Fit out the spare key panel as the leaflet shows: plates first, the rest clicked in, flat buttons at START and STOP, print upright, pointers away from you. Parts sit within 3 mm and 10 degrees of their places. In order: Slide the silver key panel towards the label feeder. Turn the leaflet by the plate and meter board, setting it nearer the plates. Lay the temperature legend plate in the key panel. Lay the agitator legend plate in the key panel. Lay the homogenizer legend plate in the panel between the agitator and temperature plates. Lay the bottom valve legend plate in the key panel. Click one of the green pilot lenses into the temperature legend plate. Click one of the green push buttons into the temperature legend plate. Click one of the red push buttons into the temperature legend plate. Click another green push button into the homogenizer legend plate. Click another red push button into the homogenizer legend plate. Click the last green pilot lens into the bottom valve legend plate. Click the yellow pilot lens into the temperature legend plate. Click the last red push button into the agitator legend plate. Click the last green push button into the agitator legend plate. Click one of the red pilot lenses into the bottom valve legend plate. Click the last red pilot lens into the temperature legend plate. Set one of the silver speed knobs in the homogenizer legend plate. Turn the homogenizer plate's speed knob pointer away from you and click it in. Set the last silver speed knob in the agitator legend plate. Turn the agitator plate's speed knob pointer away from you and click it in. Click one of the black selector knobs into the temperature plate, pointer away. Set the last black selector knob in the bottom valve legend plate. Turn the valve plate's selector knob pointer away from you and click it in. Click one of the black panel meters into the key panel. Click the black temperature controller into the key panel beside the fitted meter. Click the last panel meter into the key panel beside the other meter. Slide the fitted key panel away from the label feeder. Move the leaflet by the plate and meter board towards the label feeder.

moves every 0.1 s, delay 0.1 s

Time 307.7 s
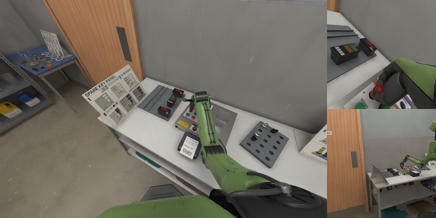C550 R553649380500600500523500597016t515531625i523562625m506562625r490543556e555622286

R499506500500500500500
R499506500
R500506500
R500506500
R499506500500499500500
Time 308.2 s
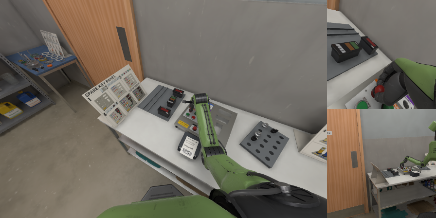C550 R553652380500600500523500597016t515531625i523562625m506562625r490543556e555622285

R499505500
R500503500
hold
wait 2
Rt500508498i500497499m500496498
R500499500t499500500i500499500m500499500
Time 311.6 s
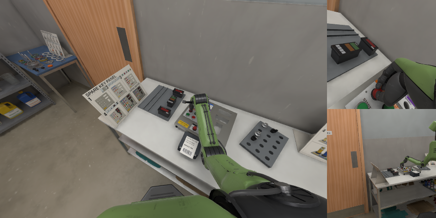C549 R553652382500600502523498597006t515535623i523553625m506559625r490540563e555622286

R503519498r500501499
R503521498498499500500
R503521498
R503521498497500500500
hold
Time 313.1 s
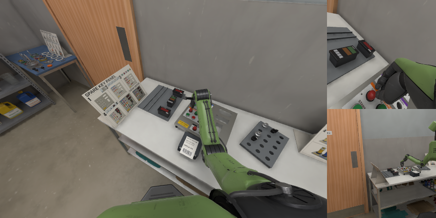C550 R553645380500600500524500597002t515537624i524551625m506555626r490540565e555621287

Rt500505500m500496500
Rt500503500
Rt500494502i501510503m499495496
Rt499477503i500527504m498488481
R500500500t501466502i495544500m499488463
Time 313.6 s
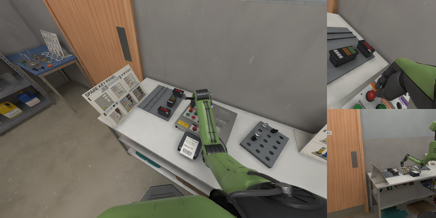C550 R553645380500600500524500597001t515537626i524557628m506548623r490540566e555621287

Rt501462498i494541496m500496460
Rt501469496i495524496m501503472
Rt500479496i495516496m501504488
hold
Rm501502497
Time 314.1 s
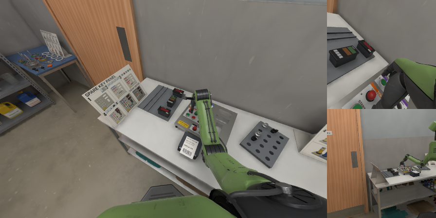C550 R553645380500600500524500597069t515489623i516604624m506542577r490540566e555621287

hold
Rm500501498
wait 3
R501499500500501500500t500503501i500498501
R509492500500504500500t499514501i499484502
R518485499501508500500t499516501i499482502
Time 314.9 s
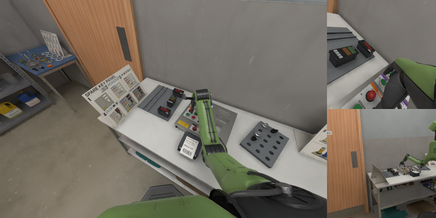C550 R553645380500600500524500597072t516488623i516606624m506543575r490540566e555621287

R529483497501512501500t500513500
R536486494500516501500t500511500i500490500
R540490491499518501500t500514500i500489500
R541495489498518501500t500514500i500489500
R542500488497519501500t500511500i500489500
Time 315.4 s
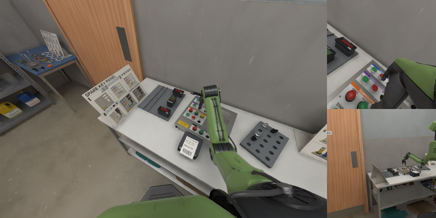C550 R571637377498600501549500587034t515513624i515580626m506543575r490540566e567617287

R542504487497519501500t500508500i500494500
R541506486497518500500t500501500i500494500
R541508485498518500500t500502500
R541509485498519500500i500495499m500500499
R541509484498519499500t501507499i501491498m500500498r500500498
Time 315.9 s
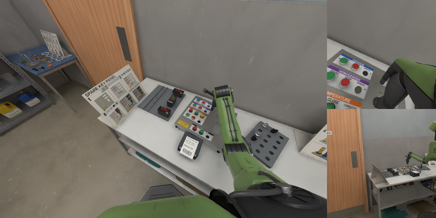C550 R590640371497600497573504568022t515521624i515571626m506543575r490540566e577615285

R541509484498518499500t500502500i500500499m500501500r500500501
R541509484498518499500i500503500m500500501r500500501
R541509484498519499500
R541507484499519499500
R540505485499518499500i500500501
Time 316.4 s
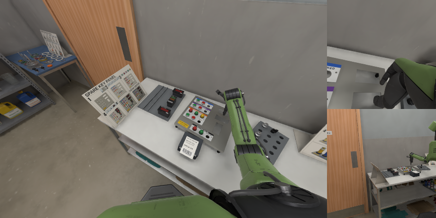C550 R611645363496600495592506539018t515524624i515570625m506543574r490540566e586611283

R539504485500518499500
R537503485501519499500
R537501484501519498500
R536500484501518498500
R535501483501518499500
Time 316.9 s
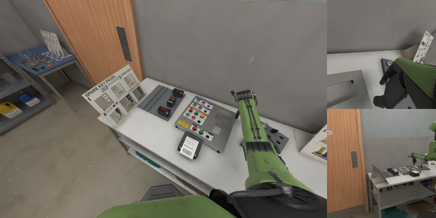C550 R632647355497600496600504505018t515524624i515570626m506543574r490540566e593605283

R533501481501519499500
R532502480501519498500
R531503478501518498500
R529505477501517498500
R526508476500515498500
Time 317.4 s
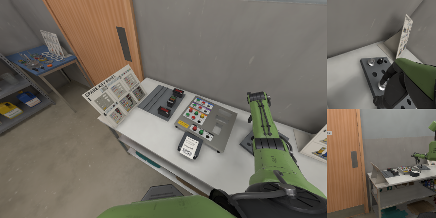C550 R649648346498600499596502472018t515524624i515570626m506543574r490540566e598599284

R522511478500513498500
R515513483500509499500
R509514489500505499500
R504509494
hold
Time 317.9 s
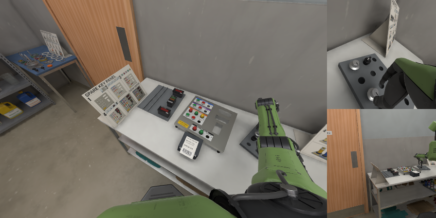C550 R660655336500600500588500453018t515524624i515570626m506543574r490540566e600596284

R500500500
hold
R499501500
R500506501500498500500
R500512501500495500500
R500514500500495500500
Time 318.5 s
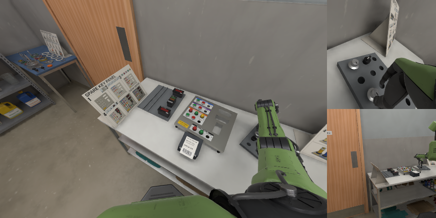C550 R660656336500600500589500454018t515524624i515570626m506543574r490540566e599597284

R500512500500496500500t500505500i500495500
R500508500500497500500i500494500
R500505500500498500500t500505500i500493500
Rt500505500i500493500
Rt500504500i500493500
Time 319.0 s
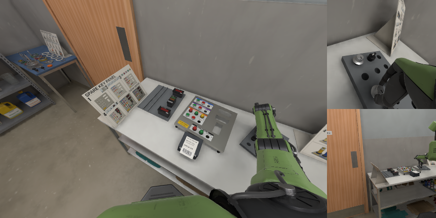C550 R660662335500600500592500460010t515529624i516564626m506543574r490540566e599598283

Rt500502500i500496499
Rt500507498i501491497m500500498r500500498
Rt501513496i502487495m500500497r500500497
Rt501515495i502486495
Rt501517495i502485495m500500497r500500497
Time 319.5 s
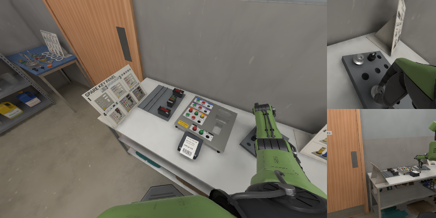C550 R660662336500600500592500460008t515529625i515561626m506543572r490540564e599598283

R499498500m500500497r500500497
R500496500500501500500t501515496m500500497
R500493500500502500500m500500497r500500497
R500491500500502500500
R500489500500502500500t502516495m500500497r500501497
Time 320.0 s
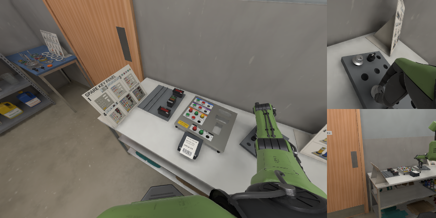C550 R660660336500600500591500459008t515530624i515561626m506544569r490540560e599598283

R500487500499503500500
R500482500499504500500m500500497r500501498
R498478501
R493473509500498500500
R486472518500492500500t501515496m500501498r500501499
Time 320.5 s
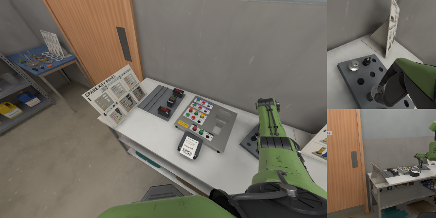C550 R660651336500600499589499454008t515530624i515561626m506544564r490541557e600596283

R479474525500486501500
R474480527500482501500
R471485527500481501500
R469489525500481501500
R467492523499481501500
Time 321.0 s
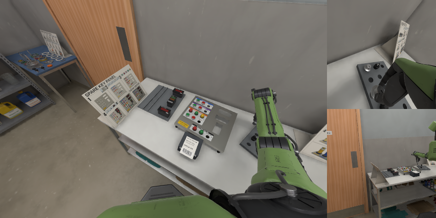C550 R649640348500600499597500478008t515530624i515561626m507545563r490542556e599597284

R465495521499480501500
R464496520499481501500
R463496519500481501500
R462496518500481501500
R461496518500480501500
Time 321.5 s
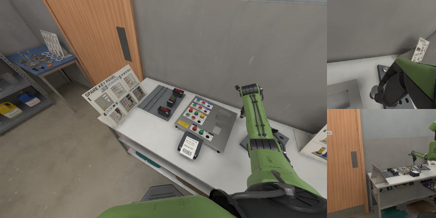C550 R629637359499600497599501516008t515530624i515561626m507545563r490542556e592604284

R462495518501481500500
R462494519501481500500
R462495520502481500500
R463496520502481500500
R462500518501481500500
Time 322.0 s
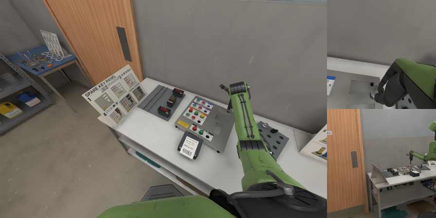C550 R609634369500600499587501550008t515530624i515561626m507545563r490542556e585609286

R461503518501481500500
R460508516501481500500
R460512514501481500500
R463517511500483500500
R468520509500486501500
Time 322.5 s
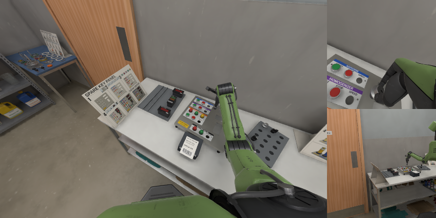C550 R591637377501600500567499574008t515530624i515561626m507545563r490542556e576613288

R477521505500491501500
R485519503500494501500
R493511501
R498504500
hold
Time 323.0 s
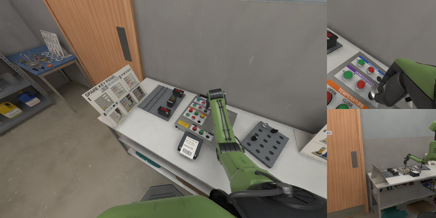C550 R581646379500600500554500584008t515530624i515561626m507545563r490542556e570617287

hold
R500501501
R501502502
R501503502501499500500
R501505501
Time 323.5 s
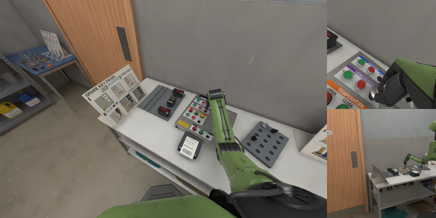C550 R581647380500600500554500584008t515530624i515561626m507545563r490542556e570617287

R500506499
R500506499
R500505500500499500500
R500505500
R499505500
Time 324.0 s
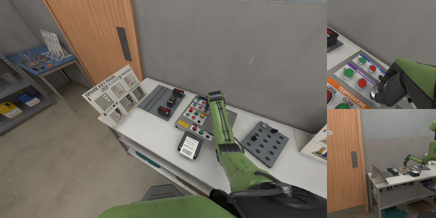C550 R581650380500600500553499585008t515530624i515561626m507545563r490542556e570617286

R500506500
R500506500
R500506500
R499506500
R500504500
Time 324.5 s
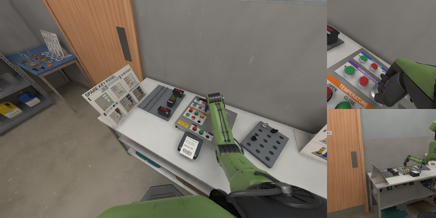C550 R581653380500600500553500585008t515530624i515561626m507545563r490542556e569618285

R500502500500500500500
hold
hold
hold
Rt500503499i500497499m500500501r500500501
Rt500496500i500504500m500500502r500499502
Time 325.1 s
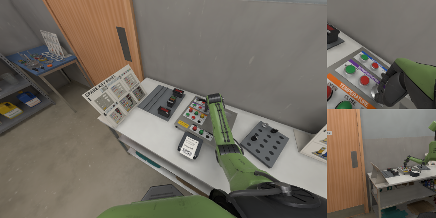C550 R581654380500600500553500585009t515530624i515561626m507545563r490542556e569618285

Rt500495500i500505500m500500503r500499503
Rt501497500m500500503
Rr500500502
Rm500500502
Rt501501500i499498500r500500502
Rt501504499i500495499m500500502
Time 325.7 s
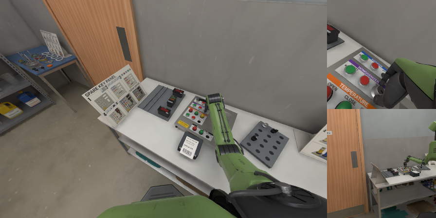C550 R581654380500600500553500585015t516526624i515566626m507545567r490541560e569618285

Rt501509499i501490499
Rt501512498i502488498
Rt498510498r500500501
Rt497509498
Rt496509498i502490497m500500501
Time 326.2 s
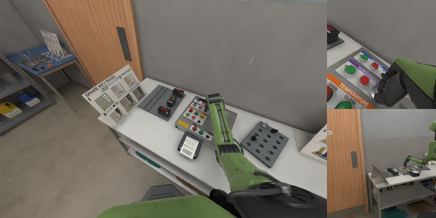C550 R581654380500600500553500585009t516530624i516562626m507545569r490541562e569618285

Rt497510498i504490497
Rt497511498i505489497
Rt497512498i505489497
Rt497513498i503489497
R500500500i502489497
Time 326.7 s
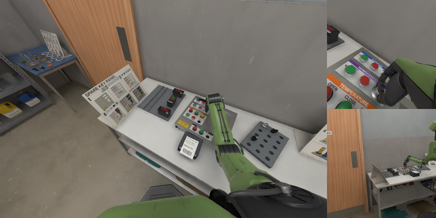C550 R581654380500600500553500585006t508531624i523559626m507545569r490541562e569618285

Rt501512498i500489497
Rt497502500i502498500
Rt496499500i504502500
hold
Rt501496500i500505500
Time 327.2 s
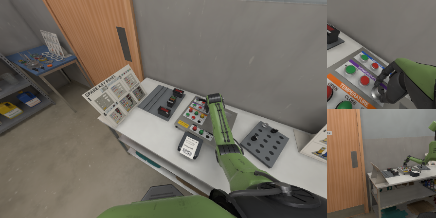C550 R581654380500600500553500585003t501533624i529557626m507545569r490541562e569618285

Rt508493500i493507500
Rt513493500i487507500
Rt514495500i488505500
Rt509500500i493499500
Rt504506499i498493499
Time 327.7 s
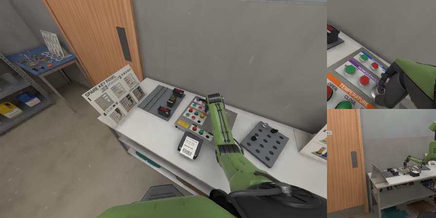C550 R581654380500600500553500585014t516526624i516566626m507545569r490541562e569618285

Rt501511498i501488498
Rt498510498i501489498
hold
Rt497509498i502490497
Rt497510498i503490497
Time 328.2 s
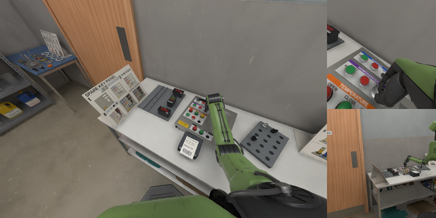C550 R581654380500600500553500585009t514529624i516561626m507545569r490541562e569618285

Rt496511498i504490497
Rt497512498i505490497
Rt497513498i504489497
Rt498513498i503489497
Ri501489497
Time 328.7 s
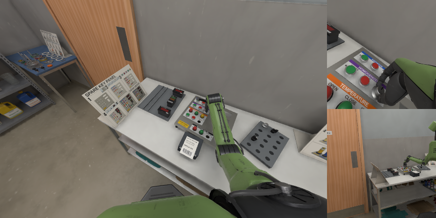C550 R581654380500600500553500585005t507532624i524559626m507545569r490541562e569618285

Rt497504500i502498500
Rt496501500i503500500
Rt496499500i504502500
Rt499497500i502503500
Rt505494500i496507500
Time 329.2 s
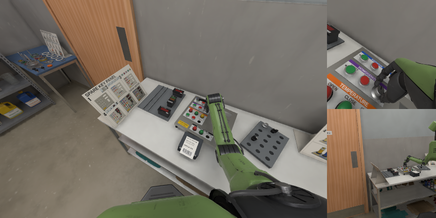C550 R581654380500600500553500585004t500533624i530558626m507545569r490541562e569618285

Rt511493500i489507500
Rt514494500i486506500
Rt511498500i491501500
Rt506504499i496495499
Rt502510498i500490498
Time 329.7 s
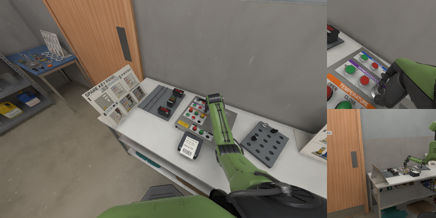C550 R581654380500600500553500585014t515526625i516565626m507545569r490541562e569618285

Rt501511498i501489498
Rt498509498
hold
Rt498509498i502490497
hold
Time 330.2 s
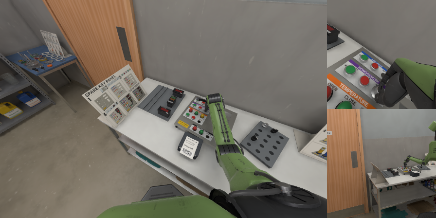C550 R581654380500600500553500585009t514530624i515562626m507545569r490541562e569618285

Rt499509498i503490497
Rt499510498
Rt499510498i503491497
Rt499510498
hold
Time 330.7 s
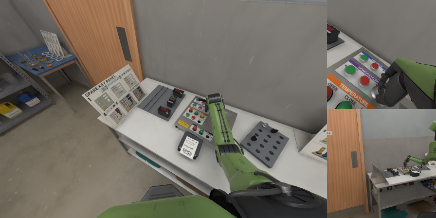C550 R581654380500600500553500585008t510530624i519561626m507545569r490541562e569618285

Rt499500500i501501500
Rt499497500i502504500
Rt499496500i501504500
Rt502497500i499503500
Rt505498500i496502500
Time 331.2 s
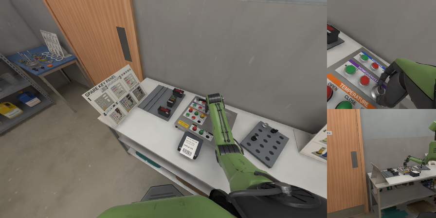C550 R581654380500600500553500585013t509526625i520565626m507545569r490541562e569618285

Rt506499500i494501500
Rt506500500i496500500
Rt503503500i498497500
Rt502508499i501492499
Rt500512498i501489498
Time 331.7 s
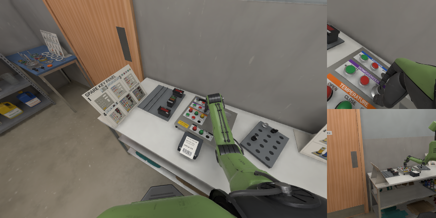C550 R581654380500600500553500585012t516527625i515564626m507545569r490541562e569618285

Rt498510498i502490498
hold
hold
Rt499509498
hold
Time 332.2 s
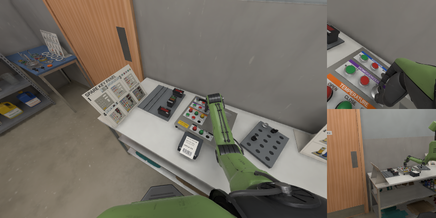C550 R581654380500600500553500585009t514530625i516562626m507545569r490541562e569618285

hold
Ri501491497
Rt499509498
hold
Rt502509498i501492498
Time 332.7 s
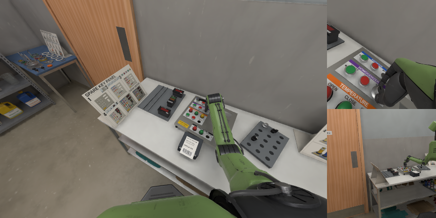C550 R581654380500600500553500585009t513529625i516561626m507545569r490541562e569618285

Rt501504499i500497499
Rt501498500i500503500
Rt500496500i500504500
hold
hold
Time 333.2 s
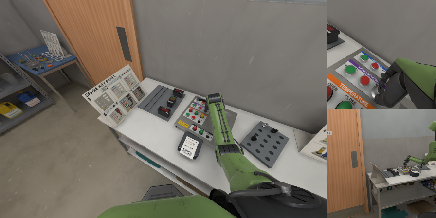C550 R581654380500600500553500585013t514527625i517564626m507545569r490541562e569618285

Rt501499500i499501500
hold
Rt500501500m500500501
Rt500501500i499501500m500500502r500499503
Rr500499504
Rt501505500i500495500m499499504
Rt501506500i501493500
Rt501506500i501493500
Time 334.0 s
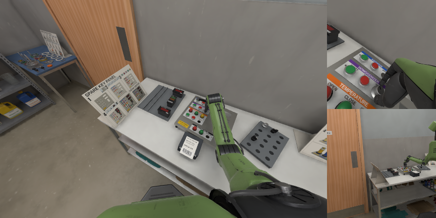C550 R581654380500600500553500585013t514527625i515566626m507544572r490540566e569618285

Rt500503499i500497499
Rt501507498i501493498m500500499r500500499
Rt501509497i501491497m501500497r500500497
Ri501491497
Rm500500497r500500497
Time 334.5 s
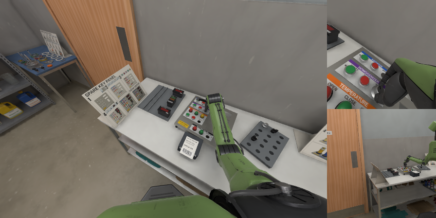C550 R581654380500600500553500585008t515530624i516562626m506544572r490540564e569618285

Rm500500497r500500497
Rm500500497
Rm500500497r500500497
hold
Rm500500497r500501498
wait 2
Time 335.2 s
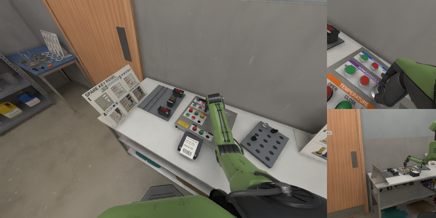C550 R581654380500600500553500585008t515530624i515562626m507544567r490541559e569618285

Rm500501498r500501499
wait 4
Rt501504499i501496499m500500501r500500501
Rt500496500i500504500m500500502r500500502
Rt499495500i501505500m500500503r500499503
Rt494497500i506503500m500500503
Rt489502500i511499500r500499502
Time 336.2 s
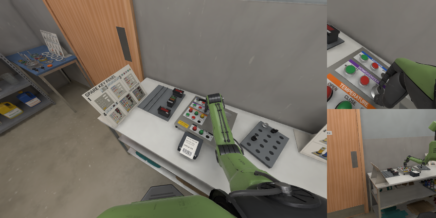C550 R581654380500600500553500585014t515526624i516565626m507545567r490542560e569618285

Rt486506500i512494500m500500502r500500502
Rt490508500i509493500
Rt497508500i502492500m500500502
Rt504509499i497491498r500500501
Rt507509499i494491497
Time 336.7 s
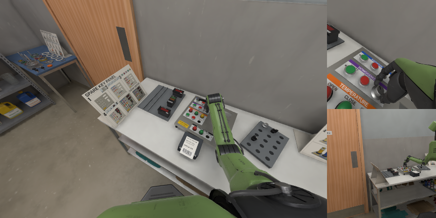C550 R581654380500600500553500585001t501535624i529556626m507545570r490541562e569618285

Rt508505500i496494498r500500501
hold
Ri497495499m500500501
Rt507504499i496495498
Rt508504499
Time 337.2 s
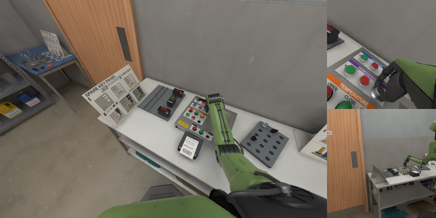C550 R581654380500600500553500585002t504534625i526557626m507545571r490541563e569618285

Ri496495497r500500501
Rt508506498i496495497
hold
Ri497494498
Rt500499500i499501500
